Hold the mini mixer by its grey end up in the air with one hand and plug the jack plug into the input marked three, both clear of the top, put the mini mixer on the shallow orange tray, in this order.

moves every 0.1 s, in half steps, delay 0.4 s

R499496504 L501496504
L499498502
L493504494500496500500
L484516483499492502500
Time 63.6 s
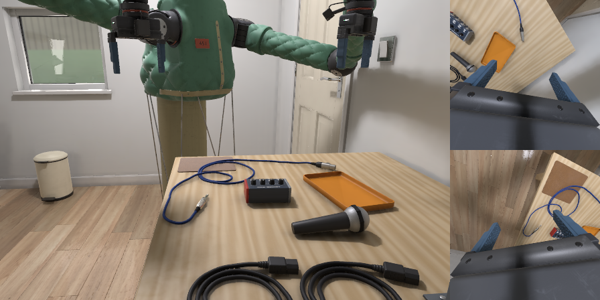C516 R443504453500600500580500560110e325432497 L587502465500600500580500560110e621497576

L474528468499486504500e468508466
L463538454501480504500e460508459
L455548445501474504500e450510450
L445558438501470504500e441514445
L436566434501468504500e432516441
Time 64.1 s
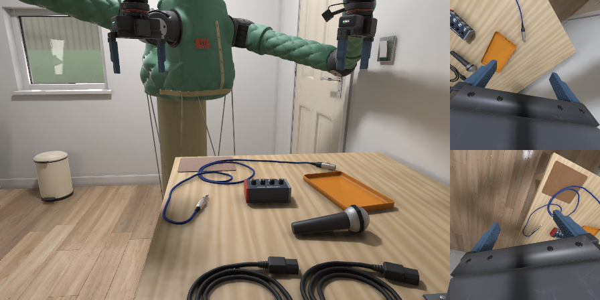C516 R443504453500600500580500560110e325432497 L585503463500600500578500562110e619497575

L427572429501464502500e423514436
L422576430501462502500e416514436
L418580431501460502500e412512437
L414580436499460502500e409514440
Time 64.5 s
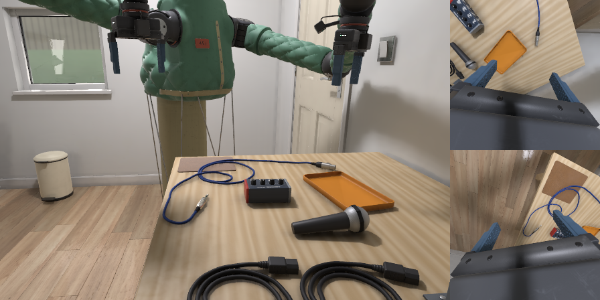C516 R443504452500600500580500560110e325432497 L576514451496600501566502575110e610500567

L417576443500462500500e408512444
L417572449501462498500e407508448
L423566457501466498500e411506456
L429558463499468498500e414504459
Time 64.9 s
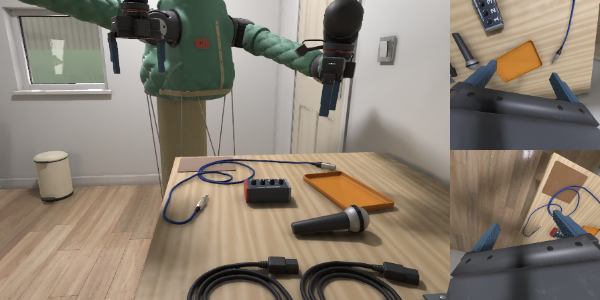C516 R443504452500600500580500560110e325432497 L560531435493600502543501590110e595503555

L442548471499472498500e424502468
L450540479498478499500e432502470
L464528488498484499500e445500476
L474518490498488499500e454496480
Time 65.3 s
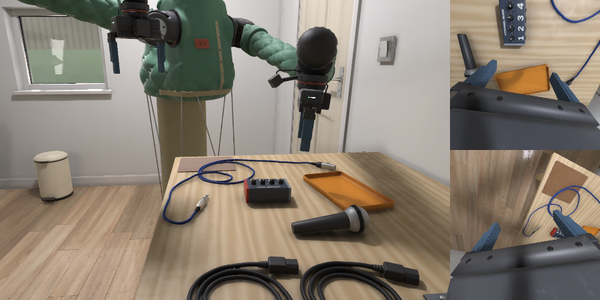C516 R443504452500600500580500560110e325431497 L541549423494600502515499599110e575506544

L486506498
hold
L499496502
hold
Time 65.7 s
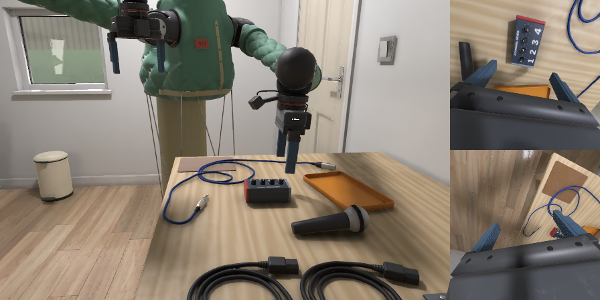C516 R443504452500600500580500560110e325431497 L532557418494600501500499600110e568507541

hold
hold
hold
L500494506
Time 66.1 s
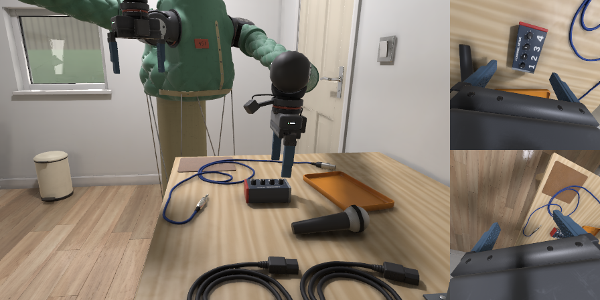C516 R443504453500600500580500560110e325431497 L530558417495600500498500600110e567507541

L500492508
hold
hold
hold
hold
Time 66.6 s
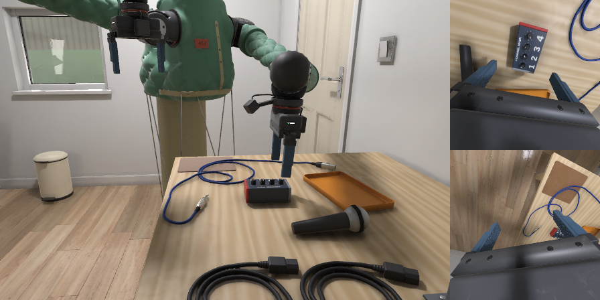C516 R443504452500600500580500560110e325431497 L530558418495600500498500600110e567507541

R498498501
R493498496498504499500
R490500491498506499500
R485502485499508498500 L501496504
R483504479499512498500
R478508475499514498500
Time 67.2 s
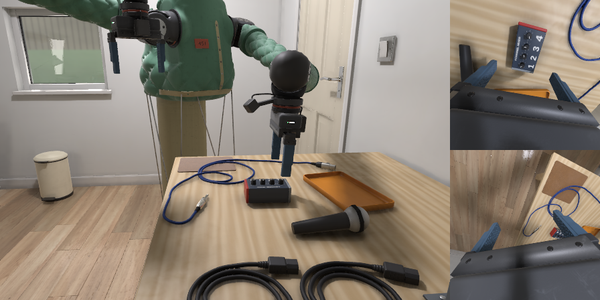C516 R442504452500600500580500560110e325431497 L530557418495600500498500600110e567507541

R473510469497516497500
R470514466497518497500 L501496502
R469518464499520498500
R469522464499520498500e496524501
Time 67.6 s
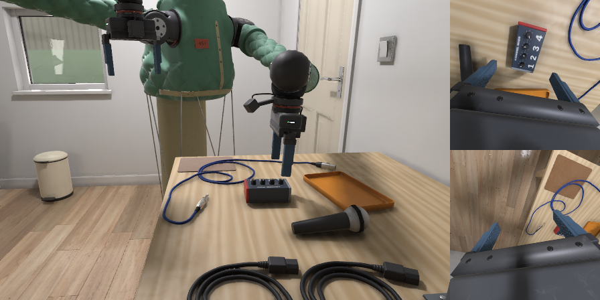C516 R439506448502600499584499554110e322438498 L530557418495600500498500600110e567507541

R471528463499522496500e499534498
R472532461499524496500e494560498
R476538462499524496500e498590491
R480544461501524496500e507616490
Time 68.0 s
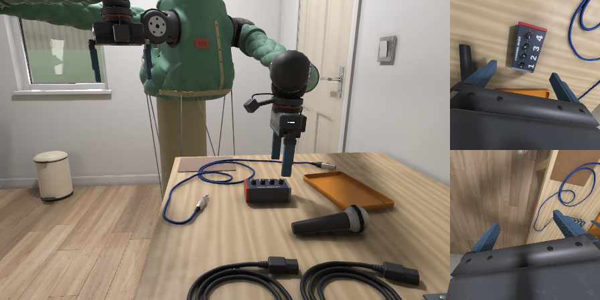C516 R435509440504600498590498544110e320446499 L530557418495600500498500600110e567507541

R491548460501522496500e515660484
R499556460501522496500e526682482
R507558462503522497500e539670480
R518558466502522499500e548642476
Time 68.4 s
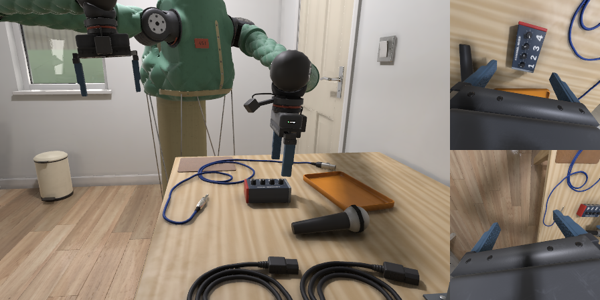C516 R430517431506600497596495528110e319452499 L530557418495600500498500600110e567507541

R528556467502522499500
R538556469502520499500
R548556472504518501500 L501496504
R553552476504516501500
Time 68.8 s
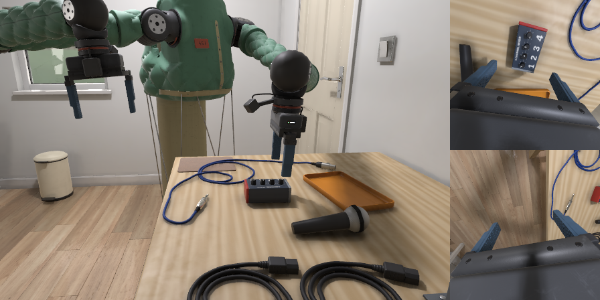C516 R429529421509600498599491511110e322478497 L530558418495600500498500600110e567507541

R560550478504514501500
R564544481501512502500
R570538483501512504500 L501496504
R573532486501512504500e587554465
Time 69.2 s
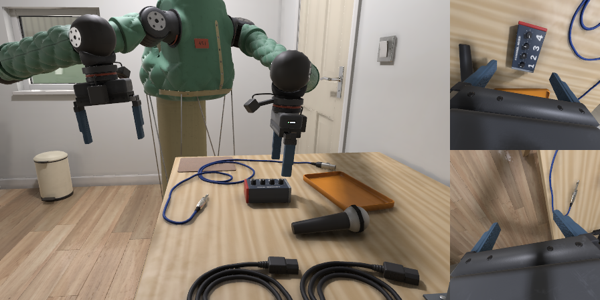C516 R437541414509600500600491496110e333500492 L530557418495600500498500600110e568507541

R574528488501510504500e585544466
R574522490501508504500
R571516493501506502500
R568512497499504502500
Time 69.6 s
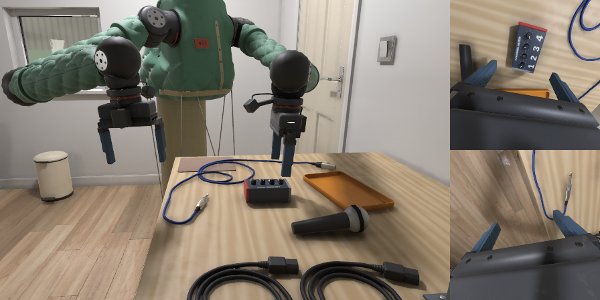C516 R450552409507600502599493486110e348514486 L530557418495600500498500600110e568507541

R563508497499504504500
R556506500499504504500
R551502498499504504500
R542500500497504503500
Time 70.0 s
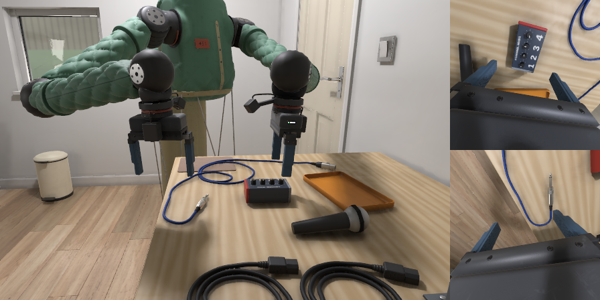C516 R466558406504600503598496480110e363522480 L530558418495600500498500600110e568507541

R533498501
R520498502
R512496501500500500500
hold
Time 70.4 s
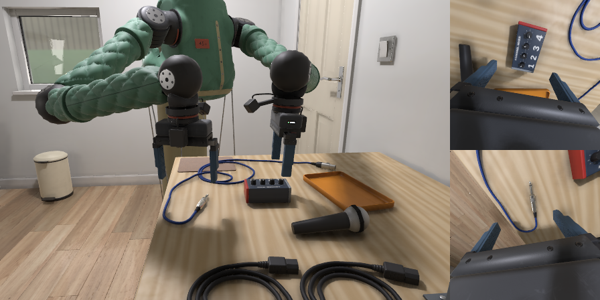C516 R478560405502600503597499477110e375525476 L530558418495600500498500600110e568507541

R503496503
hold
hold
hold
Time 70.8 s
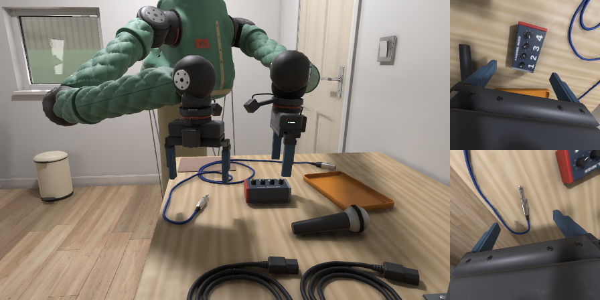C516 R483560405501600502597500476110e380526475 L530557418495600500498500600110e568507541

hold
R499494504
R498492506
hold
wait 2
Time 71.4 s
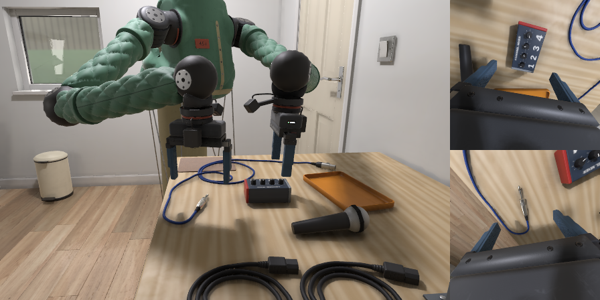C516 R483560405501600502597500476110e380527475 L530557418495600500498500600110e568507541

R501504502499500502460 L499502504500500500480
R501516504499500502460 L499510504
R501532504500500500460 L499522502
R499542504500500500460 L498530501
R499544504500502500475 L498536501
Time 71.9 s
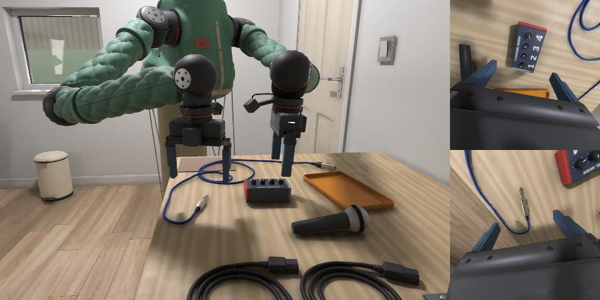C516 R483560405501600502597500476110e380526475 L530558418495600500498500600110e568507541

R499542502 L497536503
R499536502498500499500 L497532503
R501530504 L499528504
R501520504 L499520504
